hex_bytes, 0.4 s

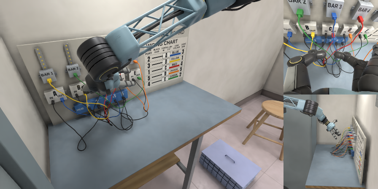R -173 285 549, -24 65 72, 91 -12 40, 22, tips 0 -25 158, 30 124 157, 0 20 160, -30 123 158. Camera 505, -2 51 86, 100 3 0

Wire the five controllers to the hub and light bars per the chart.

8A677BA757F07FE7FBE3380081380180080C8018007E37F3800800800
